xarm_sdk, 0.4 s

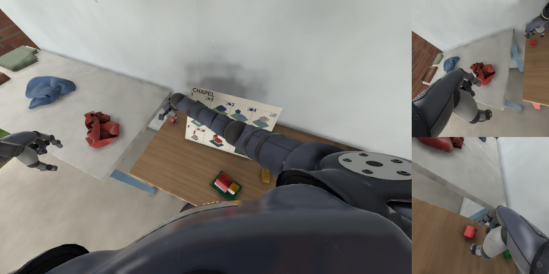R 668 20 55, 5 -8 -100, 84 55 0, 30, tips 15 15 124, 15 78 125, 6 43 75, -10 40 67, -21 39 60. L 398 369 318, 0 1 -100, -100 0 0, 40, tips 15 -9 124, 15 -84 126, 6 -43 74, -10 -40 66, -21 -39 59. Base. Head -17 60. Camera 114 -20 706, 48 -15 -87, -29 -96 0
right.set_servo_cartesian([667.9, 19.8, 55.3, -180.0, 5.6, 123.0])
right.set_gripper_position(269)
right.move_thumb(14.8, 15.2, 124.0)
right.move_index(14.9, 78.1, 125.4)
right.move_middle(6.0, 43.2, 74.6)
right.move_ring(-9.8, 40.1, 66.5)
right.move_little(-21.4, 38.8, 60.0)
left.set_servo_cartesian([397.8, 368.8, 318.4, 179.9, 0.4, -90.0])
left.set_gripper_position(351)
left.move_thumb(15.0, -9.3, 124.2)
left.move_index(15.3, -84.5, 125.6)
left.move_middle(6.4, -43.3, 74.3)
left.move_ring(-9.9, -40.3, 65.6)
left.move_little(-21.1, -38.6, 59.1)
base.move(0.0, 0.0, 0.0)
head.move(-17.1, 60.1)

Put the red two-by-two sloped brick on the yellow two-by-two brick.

right.set_servo_cartesian([677.2, 22.8, 34.2, -179.9, 5.7, 123.9])
right.set_gripper_position(273)
right.move_thumb(14.9, 15.1, 124.0)
right.move_index(15.3, 77.9, 125.5)
right.move_middle(6.0, 43.2, 74.7)
right.move_ring(-9.8, 40.1, 66.7)
right.move_little(-21.1, 38.8, 60.3)
left.set_servo_cartesian([398.0, 368.9, 318.4, 179.9, 0.4, -90.0])
left.set_gripper_position(352)
left.move_thumb(15.2, -9.3, 124.6)
left.move_index(15.3, -84.6, 125.6)
left.move_middle(6.4, -43.3, 74.4)
left.move_ring(-10.0, -40.2, 65.3)
left.move_little(-21.1, -38.8, 58.3)
base.move(-0.1, 0.0, 0.0)
head.move(-17.0, 60.1)
